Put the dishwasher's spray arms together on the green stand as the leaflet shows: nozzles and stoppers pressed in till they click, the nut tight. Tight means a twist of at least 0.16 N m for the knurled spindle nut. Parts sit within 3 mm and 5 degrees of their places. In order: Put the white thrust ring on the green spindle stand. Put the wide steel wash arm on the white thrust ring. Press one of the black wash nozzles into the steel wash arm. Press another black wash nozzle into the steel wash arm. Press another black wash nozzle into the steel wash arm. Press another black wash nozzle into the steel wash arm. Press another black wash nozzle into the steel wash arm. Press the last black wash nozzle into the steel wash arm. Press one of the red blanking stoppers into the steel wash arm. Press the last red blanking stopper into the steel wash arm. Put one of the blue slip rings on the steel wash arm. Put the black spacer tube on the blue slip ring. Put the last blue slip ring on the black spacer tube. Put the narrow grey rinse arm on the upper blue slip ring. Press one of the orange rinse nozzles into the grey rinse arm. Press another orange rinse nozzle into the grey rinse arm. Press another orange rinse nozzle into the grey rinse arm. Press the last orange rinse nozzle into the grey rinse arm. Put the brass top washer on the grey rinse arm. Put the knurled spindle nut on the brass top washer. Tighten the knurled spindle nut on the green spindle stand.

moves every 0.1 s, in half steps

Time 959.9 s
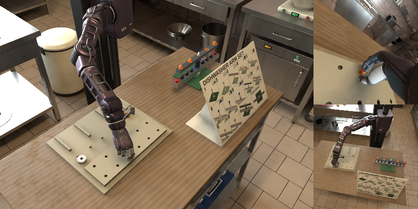C543 R473718418502600496544496410018t513524604i520555605m505554606r492533555l482533550e426655493

R502498504t500504500i500496500m500494500
Rt500504500i500496500m500494500
Rt500504500i500496500m500494499
Rt500499500i500495500m500498499
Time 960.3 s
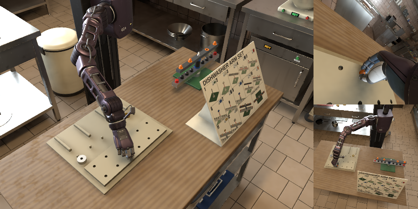C543 R474718418502600496544496410009t513528605i520550605m505548606r492533555l482533550e427655493

Rt500501499i500499500m500498499
Rt501510497i499497499m500496498
Rt502518494i499495498m499493497r500500498l500500498
Rt501516495l501500498
